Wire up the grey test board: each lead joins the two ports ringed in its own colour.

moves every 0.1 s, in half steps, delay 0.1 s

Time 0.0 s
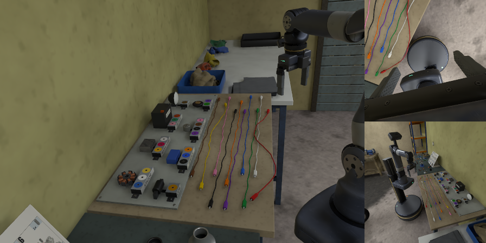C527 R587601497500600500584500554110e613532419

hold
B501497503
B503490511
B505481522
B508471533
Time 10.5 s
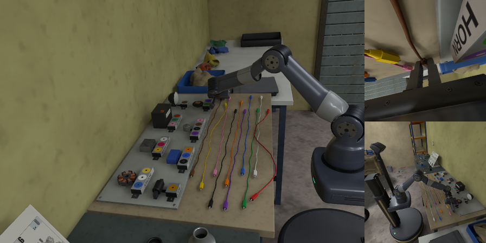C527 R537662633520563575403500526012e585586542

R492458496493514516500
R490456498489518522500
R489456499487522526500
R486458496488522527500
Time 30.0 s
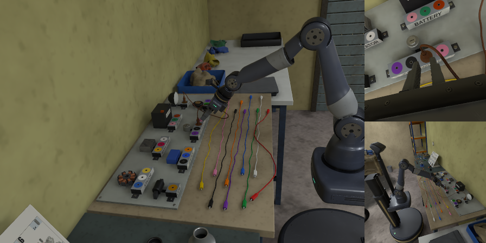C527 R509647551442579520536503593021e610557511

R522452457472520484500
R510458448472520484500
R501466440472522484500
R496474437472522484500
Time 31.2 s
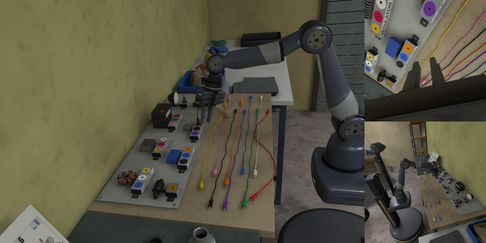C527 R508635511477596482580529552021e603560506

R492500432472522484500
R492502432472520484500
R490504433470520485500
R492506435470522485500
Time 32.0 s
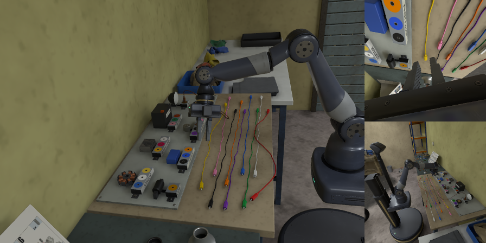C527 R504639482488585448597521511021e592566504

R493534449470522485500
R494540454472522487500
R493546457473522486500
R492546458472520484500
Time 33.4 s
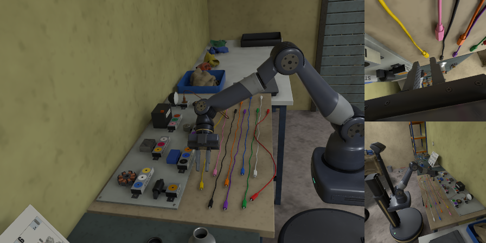C527 R500656465485565425598500480021e581574503

hold
hold
R500504490498498501500
R498508478498494501500
R496510470498490501500
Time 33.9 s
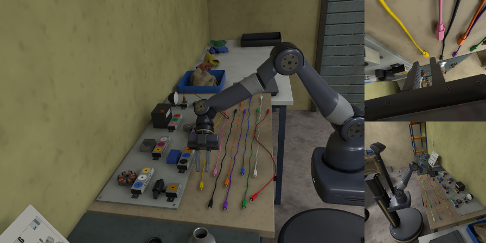C527 R500657463486564425598500482021e580575502

R497512467498488501500
R496516470498490501500
R497520474500492500500
R498520481
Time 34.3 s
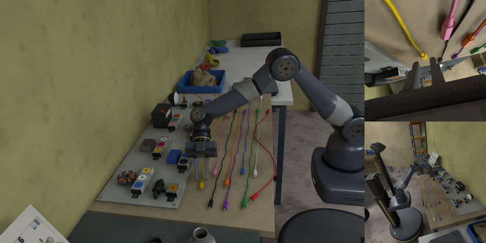C527 R499660456492564423599500490021e576579499

R500520487
R501512494
hold
hold
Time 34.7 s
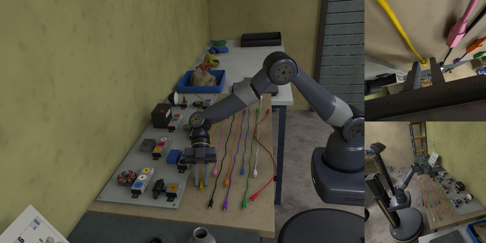C527 R498663454492564423600500490021e574581498

R502498503500500500479
hold
hold
hold
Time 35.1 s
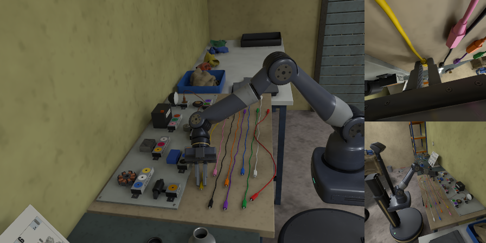C527 R498663454492564423600500490012e574581498

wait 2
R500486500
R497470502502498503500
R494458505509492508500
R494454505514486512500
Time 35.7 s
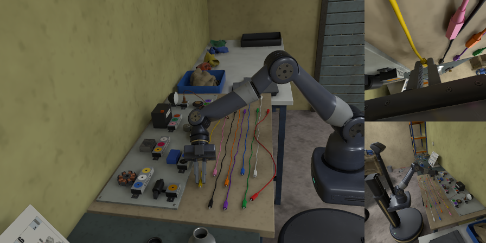C527 R497658455493566425600503493012e576579498

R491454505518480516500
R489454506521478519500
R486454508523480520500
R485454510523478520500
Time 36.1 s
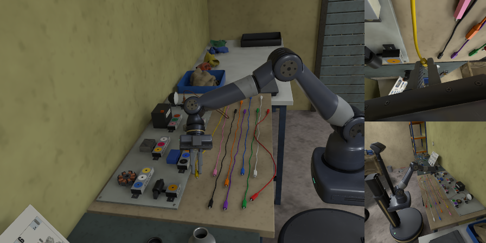C527 R495650456494575434599515507012e578577497

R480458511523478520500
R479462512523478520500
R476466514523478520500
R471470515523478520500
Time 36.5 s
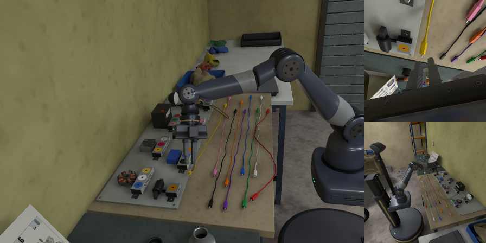C527 R489640459492585449592527529007e578577494

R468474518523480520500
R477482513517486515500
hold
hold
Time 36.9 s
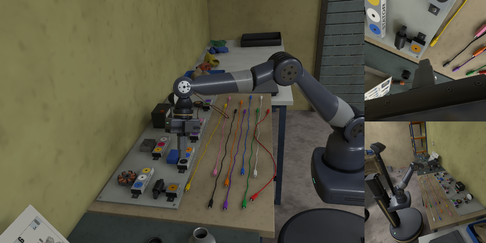C527 R484637461488590458585531543000e576580492

R504498502500500500500
hold
R503498500500500500521
R504506502496504498500
R508514504492510496500
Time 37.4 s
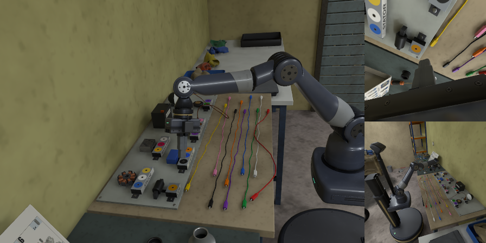C527 R484637461488590458585531542006e576580492

R509518505487516493500
R509518505483522488500
R508518507480526485500
R509518505479526486500
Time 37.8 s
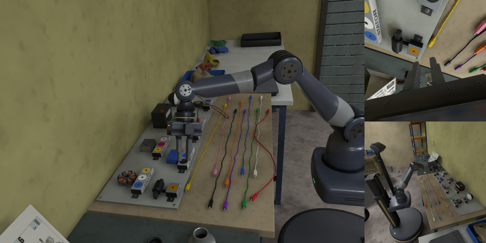C527 R486642462488586451592528527021e576579495

R508518507479526486500
R508518507479526486500
R508518504480526488500
R509518505480526488500
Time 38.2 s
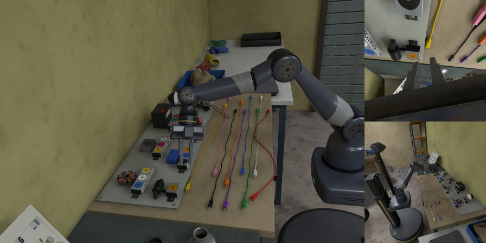C527 R487646463486579440598521504021e577578498

R508518507479526486500
R508520507479526486500
R508520507479526486500
R509520505480526488500
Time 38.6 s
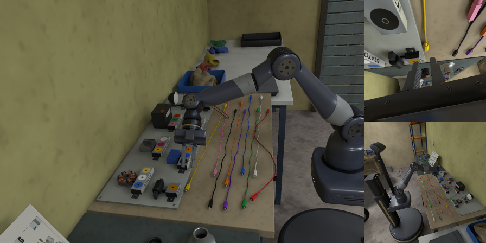C527 R488651464481570432598509482021e578577501

R509520505484520490500
R509516505489512493500
R507512505495506497500
hold
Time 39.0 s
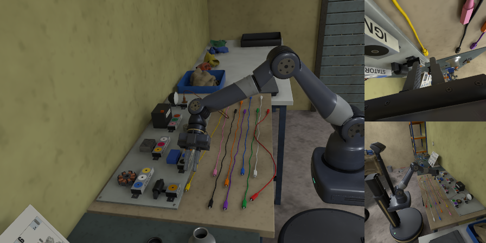C527 R490655465476564427595500469021e578577502

hold
hold
R497502487
R494506474
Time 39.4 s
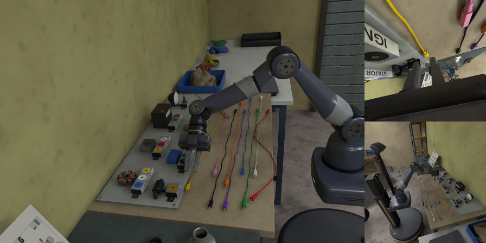C527 R489656464476564427595500469021e577578502

R490514459
R488518453
R492520461
R495516478
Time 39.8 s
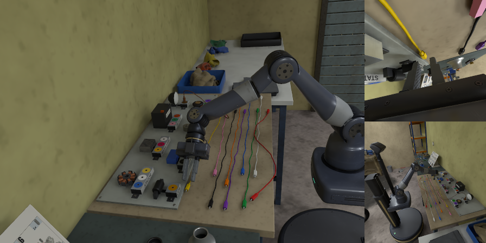C527 R487660455476564427595500469021e575581498

R507508489
R516500495
R520496497
R517498496
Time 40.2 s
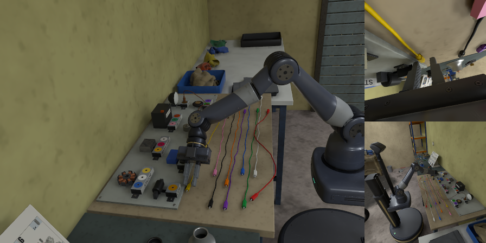C527 R489661453476564427595500469021e575580497

R510504497
R503508500
R500510503
R498508501
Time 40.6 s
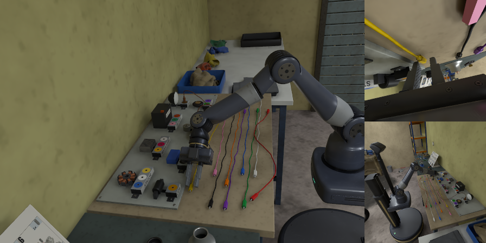C527 R490662453476564427595500469021e575580497

hold
hold
R504498502501500502479
hold
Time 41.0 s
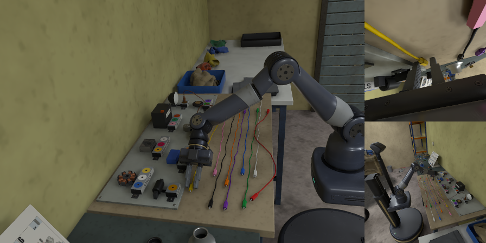C527 R490663453476564427595500469016e575580497

R501498502500500500500
hold
hold
R503498500
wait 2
R501486502
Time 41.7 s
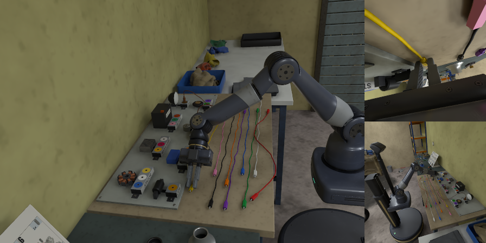C527 R490663453476565427595500469012e575580496

R498472504502498503500
R497464505508492507500
R497462505515486509500
R494458505521480514500
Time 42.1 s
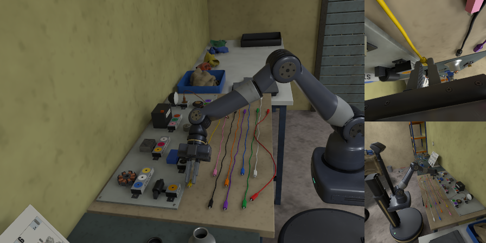C527 R489657453477568430596506474012e577578496

R494458505524478517500
R492460506525476516500
R489462509524476514500
R488462510522478515500
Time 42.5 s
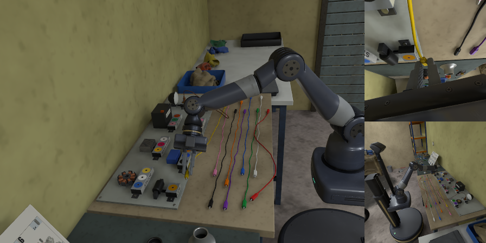C527 R486648455480577440598520494012e578577494

R486464511524478517500
R484464512525476516500
R481468515525476516500
R480472516524478517500
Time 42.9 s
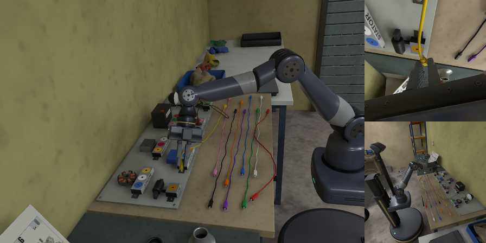C527 R482641457480585451594531516012e577578493

R478474517524478517500
R477478519525476516500
R475482520525476516500
R475484520524478517500
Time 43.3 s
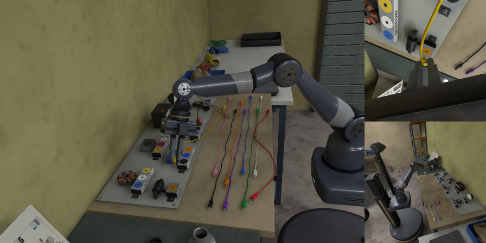C527 R477636461477590464585537538012e574581491

R475486520524478517500
R473490521524478517500
R475492523524476517500
R476492522525476516500
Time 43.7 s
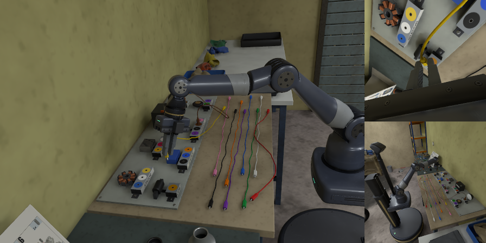C527 R471635466471593476572538559012e572585489

R475492520525478516500
R475496520524478517500
R475498520524478517500
R475500520524478517500
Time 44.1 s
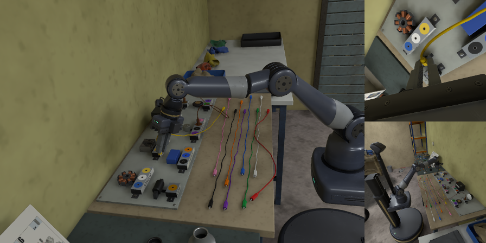C527 R465634470463592488556533576012e570587488

R475504520525478516500
R477508519525476516500
R477510516524476517500
R478514515524478517500
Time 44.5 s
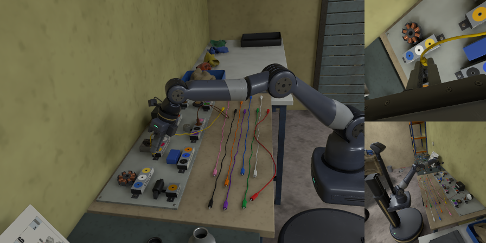C527 R459636474453588497537523590012e570587487

R479518512524478517500
R482522509524476517500
R485524507525476516500
R488528504522478515500
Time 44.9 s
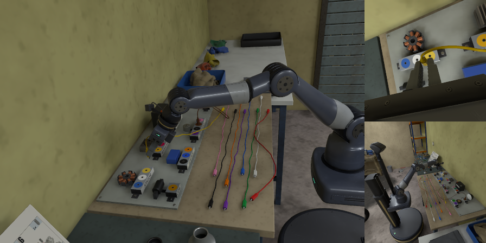C527 R454641476443582504518508598012e571586486

R490528503518482513500
R491528505513488510500
R494524502507494505500
R497514502
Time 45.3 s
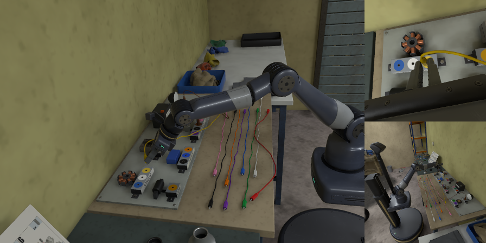C527 R452648476437577506508499600012e571586486

R501502502501500502500
hold
R503498500500500500500
R501500502
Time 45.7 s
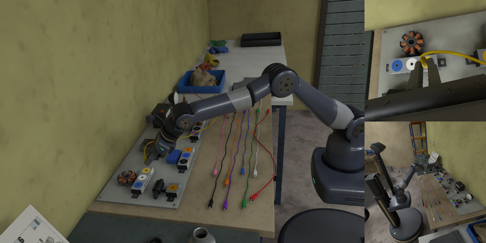C527 R451648476436577506508499600012e571587486

R497506502500502500500
R494514505501504502500
R495516504
R500512503
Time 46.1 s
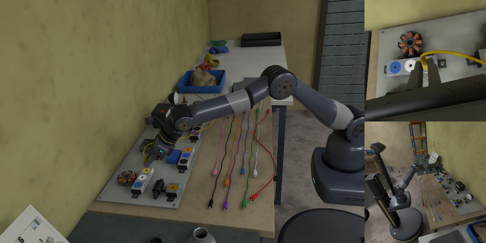C527 R450651476436577508510498599012e569589485

R501506502
R501508502
R500508503
R497506502
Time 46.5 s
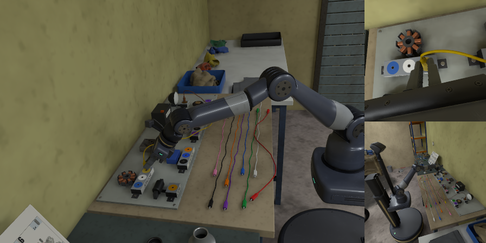C527 R450653476436577508510498599012e569590485

R498510501
R501516502
R504522502
R504528502
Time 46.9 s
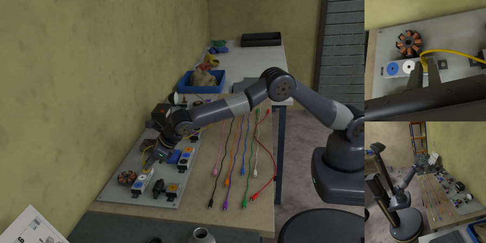C527 R449655476435576508510498599012e568590485

R504526502
R504532502
hold
R504530502
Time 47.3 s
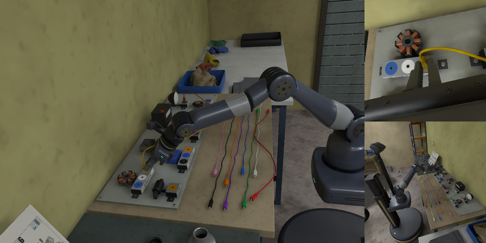C527 R449656476434575508510498600013e568590485

hold
hold
hold
R504508502
R504496502
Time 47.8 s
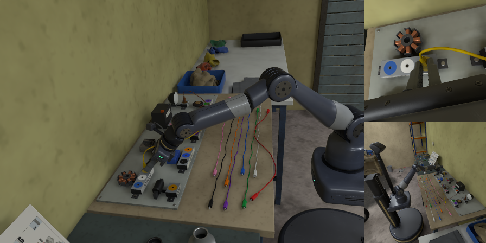C527 R449656476435575508510498599012e568590485

R504494502
hold
hold
R504494502500500500510
R504494502500500500509
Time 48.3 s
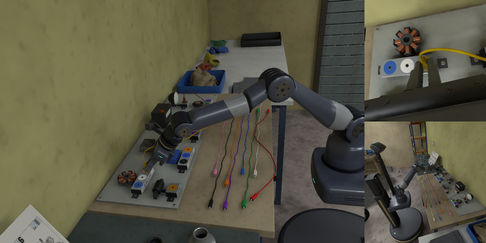C527 R449656476436577508510498600012e568590485

hold
R501498502
R506492501
R517482499
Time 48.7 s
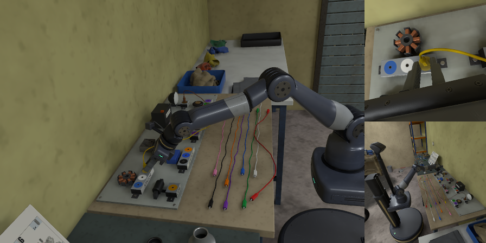C527 R450655476436577508510498599021e568590485

R533464499502498499500
R547446504504494492500
R555436515509490485500
R561434531512486477500
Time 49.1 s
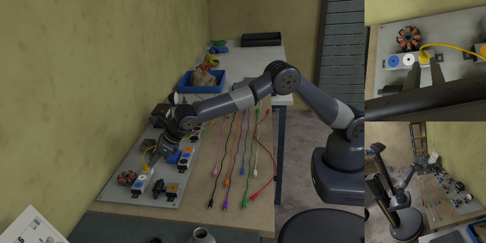C527 R457646477439579508507496600021e576581486

R561444551514484473500
R557458567514482473500
R553470576516482472500
R553480583516482472500
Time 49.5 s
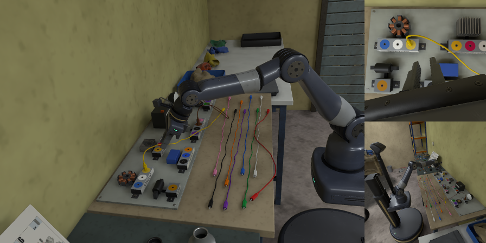C527 R470636489454588510492485598021e580575492

R553488583516482472500
R553492583516482472500
R552494581516482472500
R553496583516482472500
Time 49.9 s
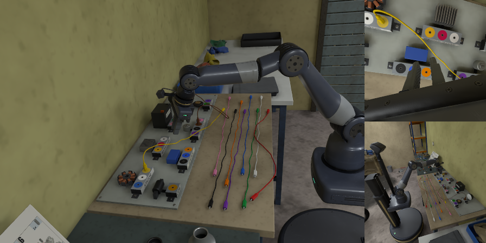C527 R481633506471594516475477594021e582573498

R555496584516482472535
R553496583516482472500
R553498583516482472500
R553498583516482472500
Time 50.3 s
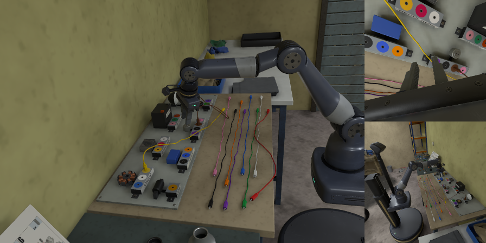C527 R492633524489596524456473586037e583573504

R552496581517482473500
R551494580517482473500
R552496581516482472500
R553496583516482472500
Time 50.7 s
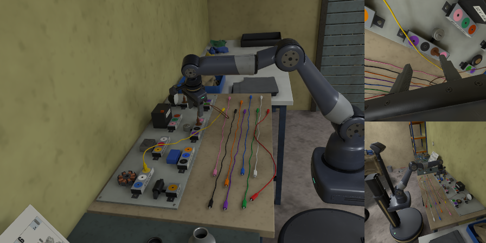C527 R503632542504593535439474575056e584573508

R552496578517482473500
R552496578517482473500
R551498580517484473500
R551502582516482472500
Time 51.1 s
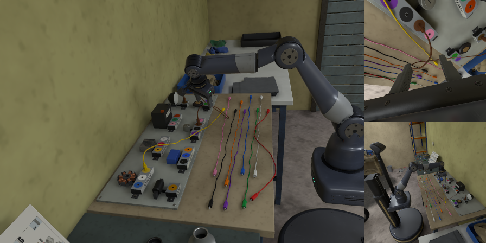C527 R512632557515587546427479565056e585572511

R551508580516482472500
R550514578517482473500
R544522575516482475500
R542530572514482473500
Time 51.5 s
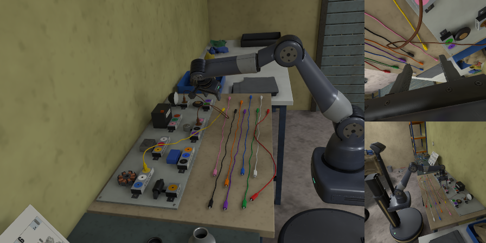C527 R524635577526575561414490550056e587572516

R533530558514484476500
R525522541512488483500
R516512523505494491500
R507504509502498496500
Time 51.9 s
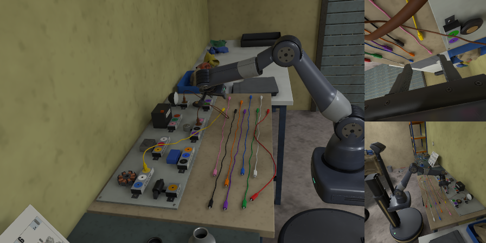C527 R530640588531565570409500541056e586573519

hold
hold
R502498499
hold
R503498500501500502463
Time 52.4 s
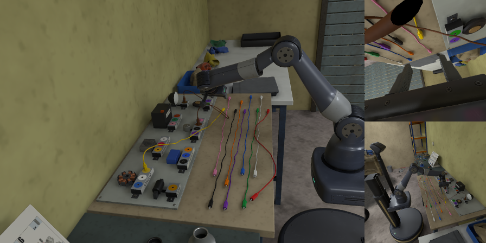C527 R531641589531564570408500540056e586573519

R507502512
R512508524
R516518536
R520528541498502501500
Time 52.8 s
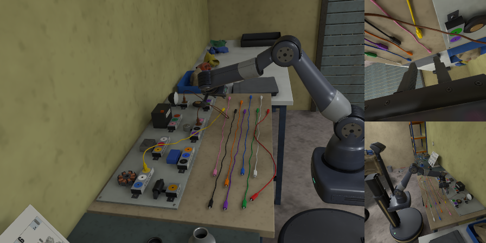C527 R532643593531564570408500540026e586574522

R518540535
R511548520
R507554509
R505552506500502500500
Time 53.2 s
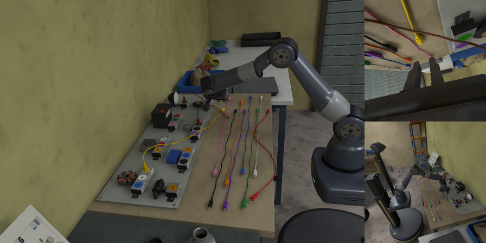C527 R535653599531564570409500541019e584577525

R505542503
R504532502
R503524500
R500522500
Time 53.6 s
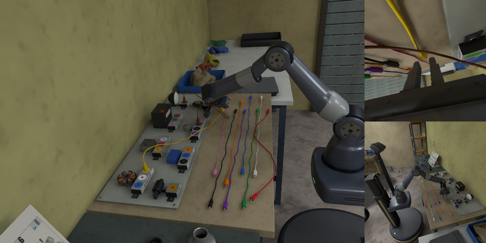C527 R535661600532564569409500542019e582580527

R500514500
hold
hold
R502502499500500500481
hold
